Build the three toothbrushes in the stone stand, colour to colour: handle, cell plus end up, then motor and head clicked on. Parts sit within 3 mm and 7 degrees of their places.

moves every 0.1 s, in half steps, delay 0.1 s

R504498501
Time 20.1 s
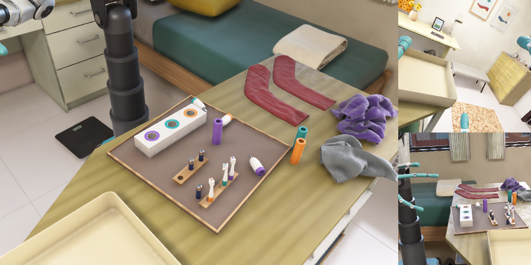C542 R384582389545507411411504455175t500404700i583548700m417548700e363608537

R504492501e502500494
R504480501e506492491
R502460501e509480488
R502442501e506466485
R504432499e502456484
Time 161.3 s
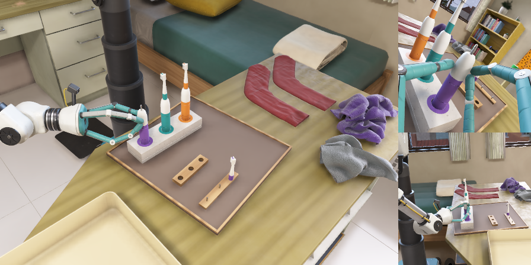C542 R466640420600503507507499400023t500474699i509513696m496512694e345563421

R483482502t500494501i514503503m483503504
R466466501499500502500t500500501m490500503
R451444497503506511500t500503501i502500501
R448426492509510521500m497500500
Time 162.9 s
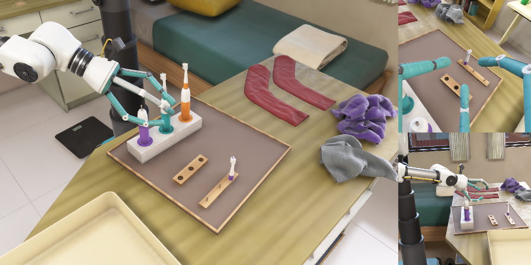C542 R486622408585552488475520405050t500468700i527516699m473516699e340557422

R617504472520524543500e664622482
R619510472519526545500e690590464
R621516475517524546500
R621522475514524547500
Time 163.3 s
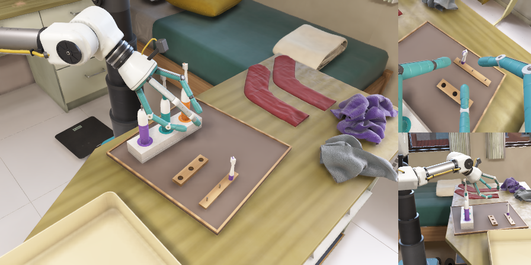C542 R502624403570570485459523412050t500468700i527516699m473516699e363578421

R618532476514522549500
R607544481512522549500
R593556486510522546500
R569560492506518539500
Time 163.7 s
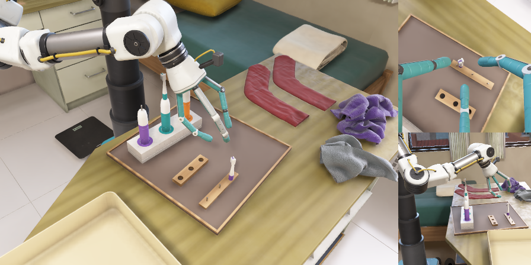C542 R519631398549586485443518419050t500468700i527516699m473516699e396584416

R542554497503514528500
R518540501
R506522502500504508500
hold
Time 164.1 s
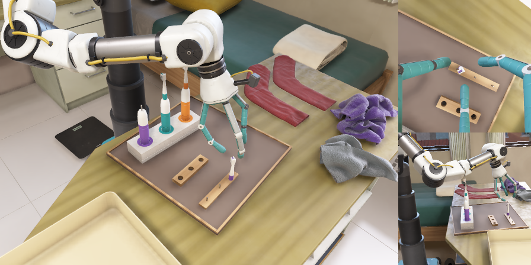C542 R527640397532594484435509425050t500468700i527516699m473516699e415583417

hold
hold
hold
R499504502t500501500
R499538502t500507500i495497500m505497500e496516515
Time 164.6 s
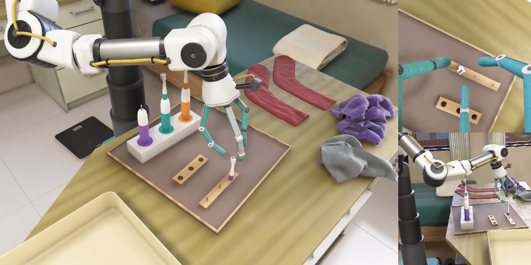C542 R527642397530594484434508425050t500468700i527516699m473516699e416583417

R499578502499500498500t500512500i490494500m510494500
R501598502t500513500i490494500m510494500
R499596502t500513500i490494500m510494500
R499572502t500506500i490494500m510494500
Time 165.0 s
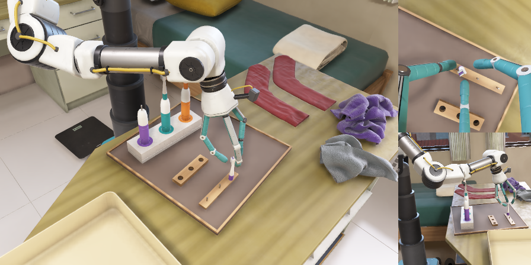C542 R527650396530594484434509425028t500480700i518510699m482510699e416586420

R499550504t500506500i496498500m504498500
R501528504t500501500
Rt500507498i495497498m505497498
Rt500501500i498499500m502499500
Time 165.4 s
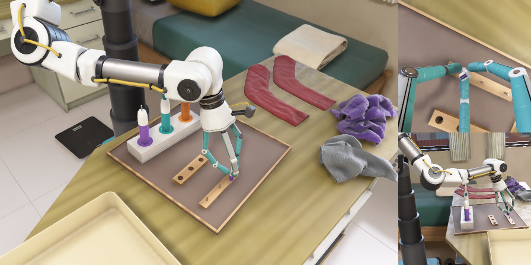C542 R527660396531594484434509425012t500489700i511506700m489506700e416588422

Rt500504499i496498499m504498499
Rt500508497i491495496m509495496
R499498502t500512495i485491493m514491493
R499498502m513492494
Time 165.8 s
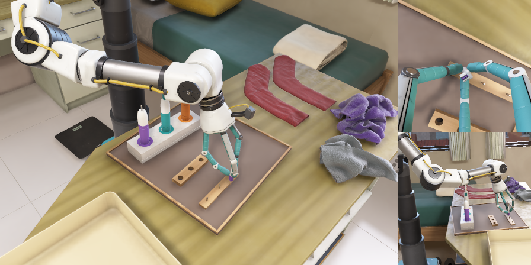C542 R527661396531594483434509425008t500491699i509506699m491506699e416588422

Rm513492494
R499486502
R499464502499498502500
R488438507499494502500
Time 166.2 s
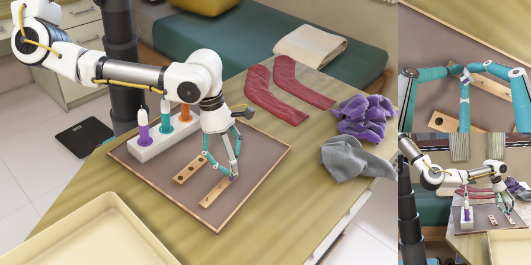C542 R527661396531594484434509425006t500492698i509505699m492505698e416588422

R467412516501488504500e472482474
R441400527500482506500
R418396536502478509500
R401402544501476511500
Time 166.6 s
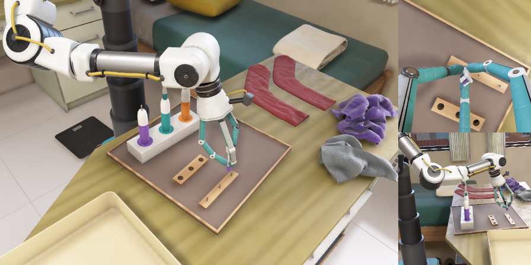C542 R523650398530594485438508422006t500492698i509505699m492505698e412586419

R390408547501474511500
R385414550501474511500i485493494
R380420552504474509500e405464474
R380424554504474509500e404464480
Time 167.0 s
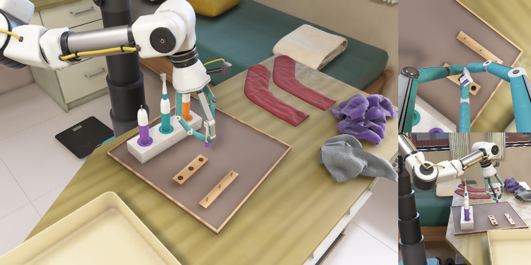C542 R507636405527596489448505415006t500492698i509505699m492505698e399581413

R377428556504474509500e403460482
R378430554504474509500e401454484
R375436555504474509500e398448487
R382444553504474509500
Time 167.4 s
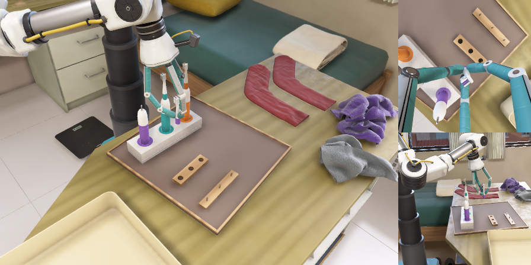C542 R488625413525597494460504408006t500492698i509505699m491505698e384575410

R391456549504478507500
R415472539502482507500
R443492528503488505500
R469504516
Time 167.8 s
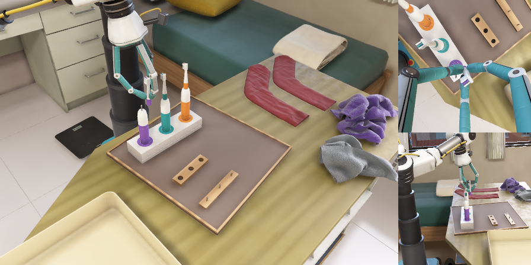C542 R471617420522598498471504404006t500492698i509505699m491505698e370567409

R487506509501496502500
hold
R499500504
hold
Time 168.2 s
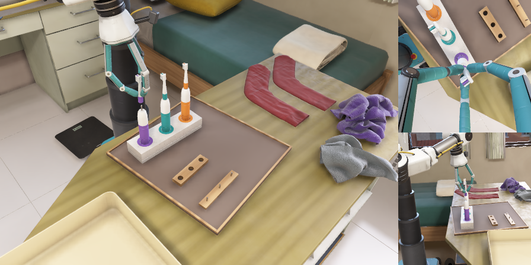C542 R467618422520598499475505403006t500492698i509505699m491505698e367566409

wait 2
R499500504499506498500
R498502506498514493500
R498504508496518491500
R498506508496520491500
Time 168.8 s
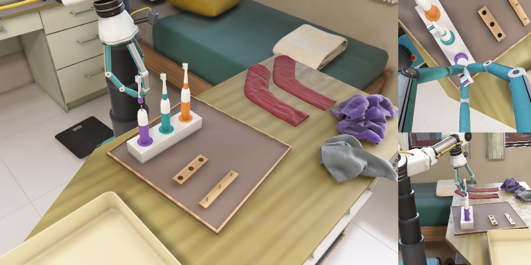C542 R467619422522598498471504404006t500492698i509505699m491505698e366565410

R498508506496516493500
R499510504
R501514504
R499516502
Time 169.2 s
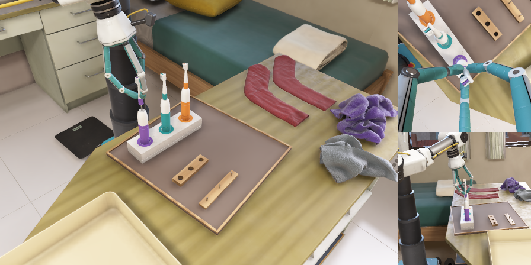C542 R466620422525597494464504407006t500492698i509505699m491505698e363565411

R501512504
hold
Rt500509497i484493493m514492494
hold
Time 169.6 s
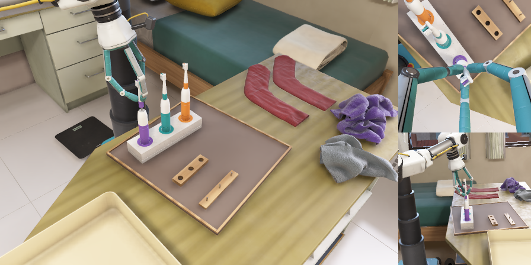C542 R466622422525597494464504407006t500492698i509505699m492505698e362566412

hold
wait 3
R501500504
hold
hold
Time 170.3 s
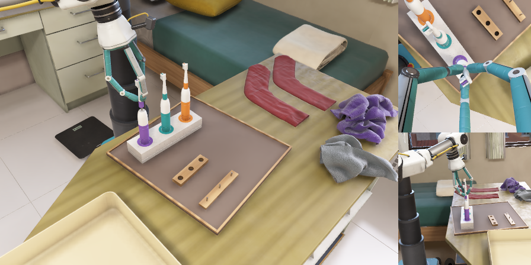C542 R466622423525597494464504407006t500492698i509505698m491505698e362566412

R499508504
R499516504
R499526502
R499534502
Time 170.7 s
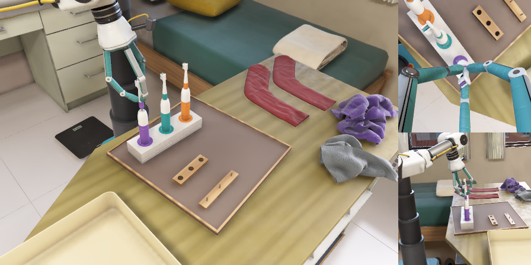C542 R466623423525597494464504407006t500492698i509505698m492505698e362566412

R501532502
R499534502
R501530502t500510496i486492495m513492495
R499524502
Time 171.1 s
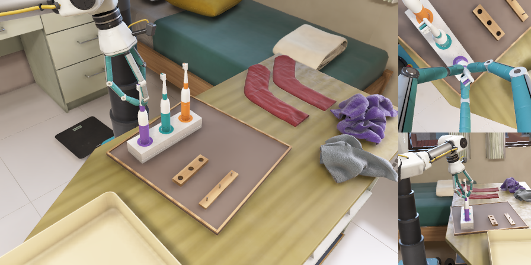C542 R467626423526596494464504407006t500493698i510505698m493505697e361567413

R499512502
R499498502
R499490502
R499484502
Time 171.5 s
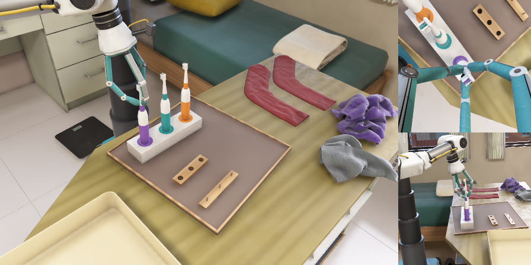C542 R466626423526596494464504407006t500493697i510505698m493505697e361567413

R499484502
hold
hold
hold
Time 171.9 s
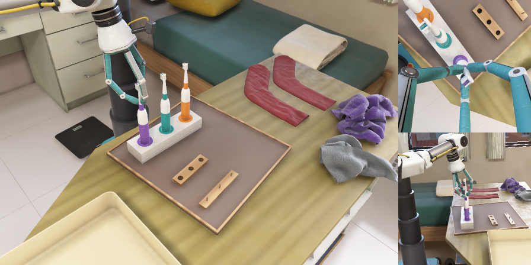C542 R466624423525597494464504407006t500492698i510505698m492505698e362566412

Rt500510497i487492495m514492494
R501496504
hold
hold
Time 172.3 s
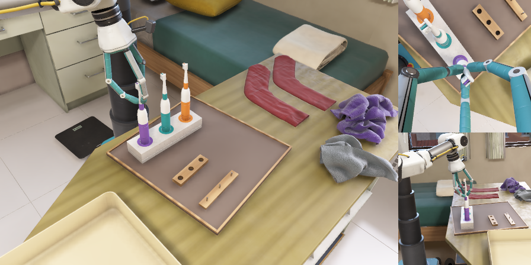C542 R466624423525597494464504407006t500493698i510504699m493506698e362566412

R501496504
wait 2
R501508504t500505498i493496497m507495497
R501516504t500500499i500500501m500500501
Rt500499500i501500500m499500500
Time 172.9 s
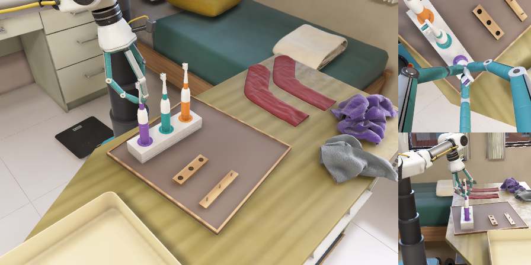C542 R466624423525597494464504407006t500492698i511504699m493506698e362566412

R501504502t500499500i501501500m499501500
R499498502t500498500i501501499m498501499
R499494502t500497500i502502500m497501500
R499476504t500490501i507505500m491504501
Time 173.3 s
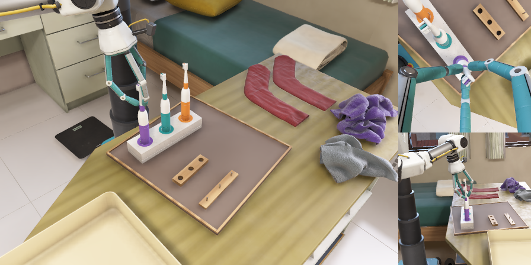C542 R467626423525597494464504407011t500490698i513505699m491507698e362567412

R501452504t500484501i512508500m487507501e500488492
R501418504t500481501i515509500m484509501e507482483
R499392504t500482501i515510501m484509501e515474477
R490374514t500486500i512508500m487507500e512466472
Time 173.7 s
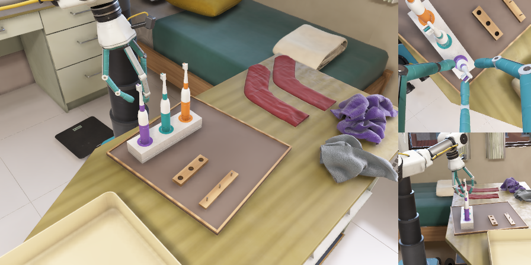C542 R466620423525597494464504407042t500473699i525513699m478514699e363566411

R476372527i506504500
R457394544
R446424554t500499500
R449460552
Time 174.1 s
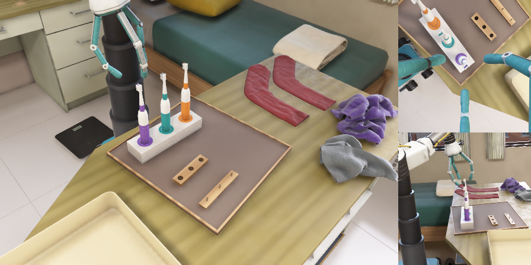C542 R464602425526596494464504407069t500459699i535520699m465521699e365561407

R462486541
R478500527
hold
hold
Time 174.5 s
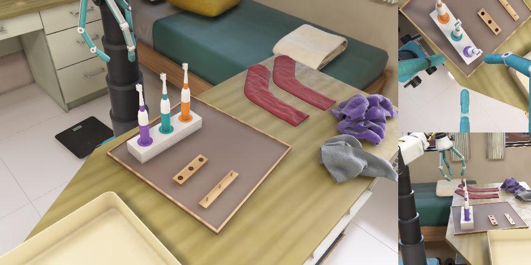C542 R457597432526596494464504407069t500459699i535520699m465521699e361557407

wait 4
R501498502
hold
R501500502
hold
hold
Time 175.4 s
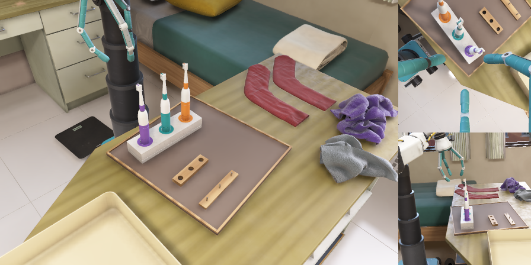C542 R456598432525597494464504407069t500459699i535520699m465521699e361557407

hold
hold
hold
hold
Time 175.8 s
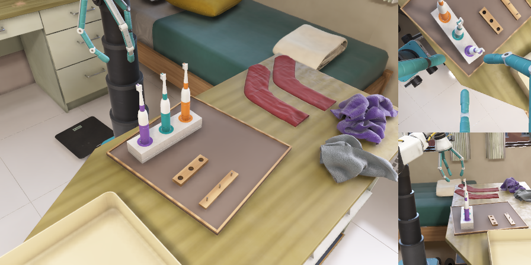C542 R456598432525597494464504407069t500459699i535520699m465521699e360557407

hold
hold
hold
hold
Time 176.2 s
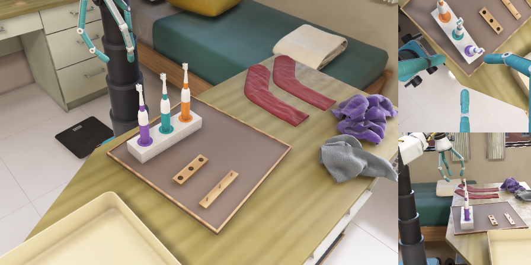C542 R456598432525597494464504407069t500459699i535520699m465521699e360557407

done
